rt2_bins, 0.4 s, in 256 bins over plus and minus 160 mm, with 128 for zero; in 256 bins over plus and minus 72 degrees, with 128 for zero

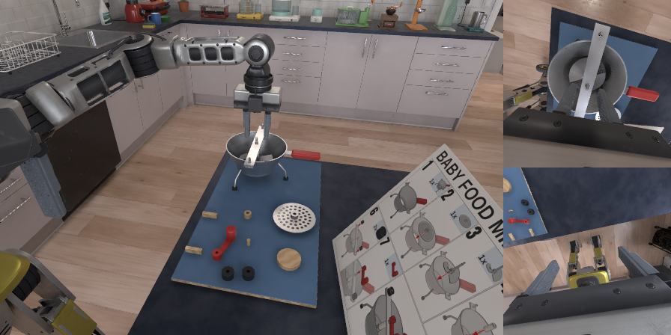R 331 -80 1222, 0 0 -100, 0 -100 0, 110. L 462 488 1057, 0 0 -100, 100 -1 0, 38. Base. Camera 574 -219 1438, -14 81 -57, 98 18 2

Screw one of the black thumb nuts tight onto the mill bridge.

0 128 128 128 128 128 128 0 135 66 136 128 128 158 166 128 128 128
